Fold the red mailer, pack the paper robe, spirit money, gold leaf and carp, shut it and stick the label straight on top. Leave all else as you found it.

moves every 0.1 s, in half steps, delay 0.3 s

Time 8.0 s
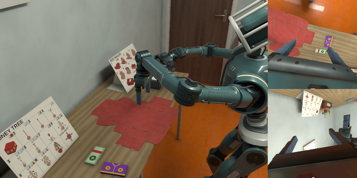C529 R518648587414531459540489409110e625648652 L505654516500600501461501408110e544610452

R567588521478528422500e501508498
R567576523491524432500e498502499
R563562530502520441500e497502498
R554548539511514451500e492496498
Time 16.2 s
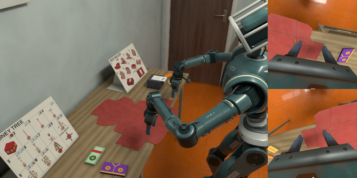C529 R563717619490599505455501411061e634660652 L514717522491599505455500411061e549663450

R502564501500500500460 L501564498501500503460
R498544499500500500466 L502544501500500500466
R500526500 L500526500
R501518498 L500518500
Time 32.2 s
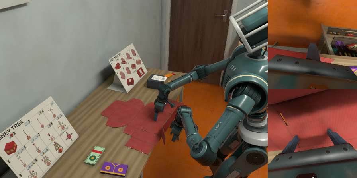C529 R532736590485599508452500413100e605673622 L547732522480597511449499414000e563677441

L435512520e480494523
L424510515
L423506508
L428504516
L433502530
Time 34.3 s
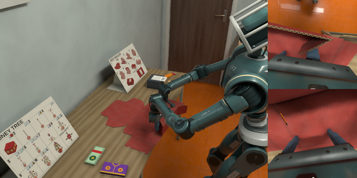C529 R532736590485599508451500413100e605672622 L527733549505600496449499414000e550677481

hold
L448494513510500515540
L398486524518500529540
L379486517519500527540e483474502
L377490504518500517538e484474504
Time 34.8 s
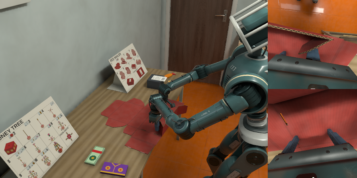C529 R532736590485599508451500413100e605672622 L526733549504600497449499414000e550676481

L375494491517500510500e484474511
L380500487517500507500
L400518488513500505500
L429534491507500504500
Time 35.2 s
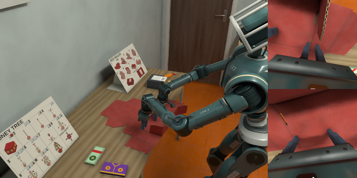C529 R532736590485599508451500413100e605673622 L500730551487599511449503414029e547671483

L463534497503500502500
L486524501
L495520501
L497520501
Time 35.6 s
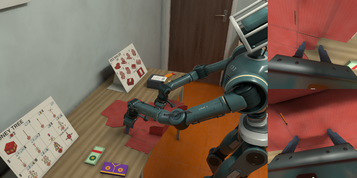C529 R532736590485599508451500413100e605673622 L482734549484597519449509414044e546667491

hold
hold
L503510511
L508508518
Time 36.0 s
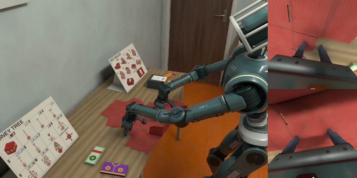C529 R532736590485599508451500413100e605673622 L481737549484597520449509414044e546668492

L511508525501500498500
L508506521
L506494517
L503480511
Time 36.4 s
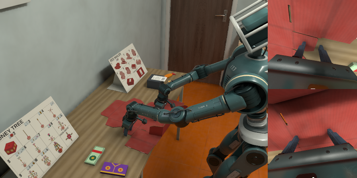C529 R532736590485599508451500413100e605673622 L482737551483597519450508414045e547668493

L505466515
L508460521
L513458529
L516462535
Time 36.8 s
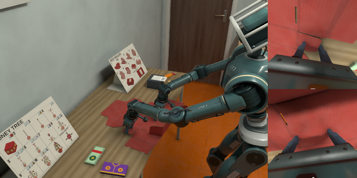C529 R532736590485599508451500413100e605673622 L483734552483597519450508414046e546668492

L520468542
L519474539
L497480501
L475488464
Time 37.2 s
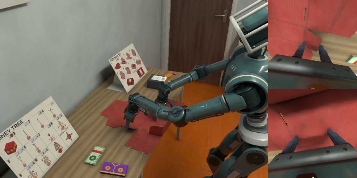C529 R532736590485599508451500413100e605673622 L486724557483597519450508414045e545665492

L469518454
L473550463
L484564476
L492558493
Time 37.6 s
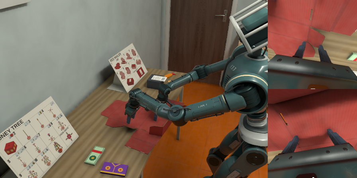C529 R532736590485599508451500413100e605673622 L484720555483597520449509414044e544665489

L504530514
L513500529e499496509
L516480535
L513474533
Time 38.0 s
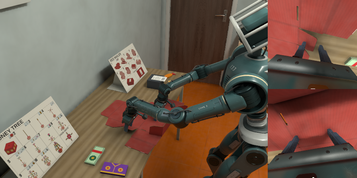C529 R532736590485599508451500413100e605673622 L482732551484597520449509414044e546668491

L511482541497500501500
L504492544495500504500
L491500546493502508500
R510542506 L485506542491502507500
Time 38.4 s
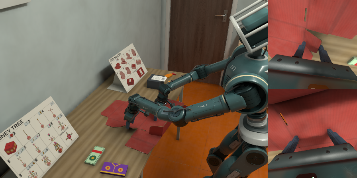C529 R532736590485599508451500413100e605673622 L485726557483597519450508414045e545665494

L488506528494500503500
hold
hold
hold
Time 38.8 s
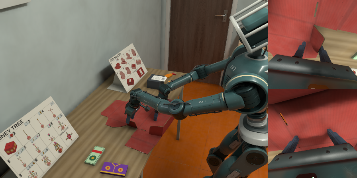C529 R532736590485599508451500413100e605673622 L484725566478597513449500414045e547661506

hold
L496504502500500500493
hold
L497504501500500500493
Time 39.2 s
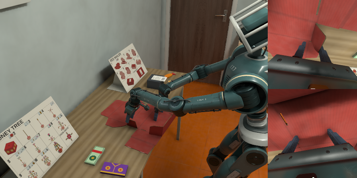C529 R532736590485599508451500413100e605673622 L484725566478597513449500414045e547661506

L497504501500500500493
L497504501498500499493
L499506502498500499493
L498504503500500500493
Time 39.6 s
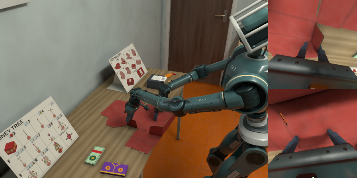C529 R532736590485599508451500413100e605673622 L484725566477596513449500414031e547661505

L496504502500500500493
L496504502500500500493
L496504502501500498493
L497506501499500497495
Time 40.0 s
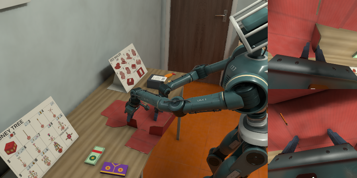C529 R532736590485599508451500413100e605673622 L484725566477597512450499414017e547661505

L497506501498500499496
L498504503500500500497
L496504500
hold
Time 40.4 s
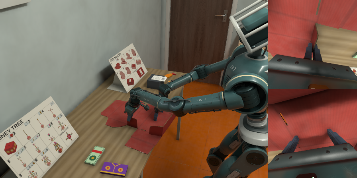C529 R532736590485599508451500413100e605673622 L484725566478597513449499414004e547661506

hold
L512486488497500498497
R512544507 L531470479494500494500
L542470472494500494500
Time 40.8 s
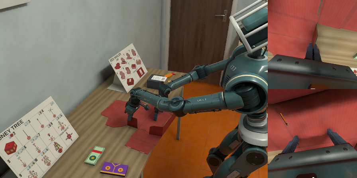C529 R532736590485599508451500413100e605673622 L484725567478597514449501414003e547661505

L549476471494500494500
L555486470494502490500e495510446
L558498469494502490500e497510450
L559516470494504490500
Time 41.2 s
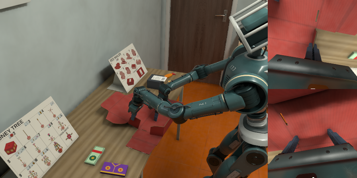C529 R532736589485599508454500411099e605672622 L492720561479597512451500413003e545666492

L557532471493504489500
L553552473490504485500
L546564476491502483500
L528558484
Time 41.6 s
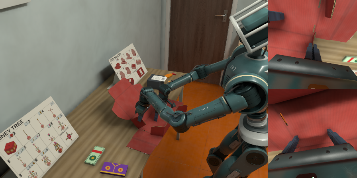C529 R532736589485599508454500411099e605672622 L503720555481597511450500413003e546669481

hold
hold
hold
L508552495490500485500
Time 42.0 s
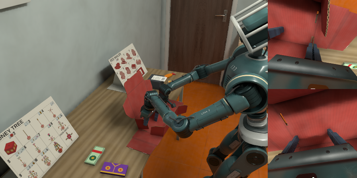C529 R532736589485598508454500411099e605673622 L509724551485598509450501413003e547672478

L518570490487496479500
L515578490489498484500
L505576491493500489500
L500572493493500491500
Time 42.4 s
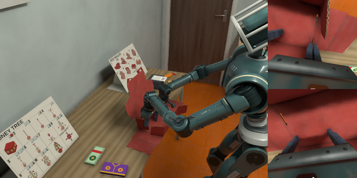C529 R532736589484598508454500411099e605673622 L512728550492600505452501412003e548673480

L499572495492500490500
L499576495
L498558496
R494508503500500500500 L494504503501500498500
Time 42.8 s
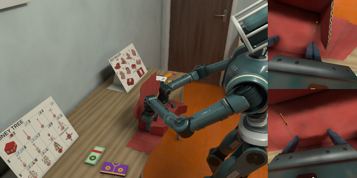C529 R532736589484598509453500412099e605673621 L513735549495600503451501413003e549675482

hold
hold
L499504502500500500500
hold
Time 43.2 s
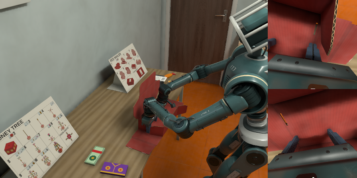C529 R531736590485598508453500412100e604673622 L512737550496600503451501413002e549676482

L500506500
L501512498
L502518497498502499500
L503524495498502496500
L506530494
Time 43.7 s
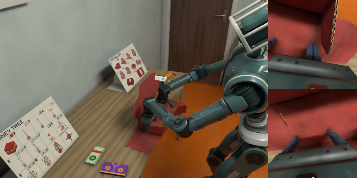C529 R531736590484598508453500412100e604673622 L512737550496600503451500413002e550675482

L507536492496500495500
L508540491494500494500
L508540491491500488500
L508540491489500484500
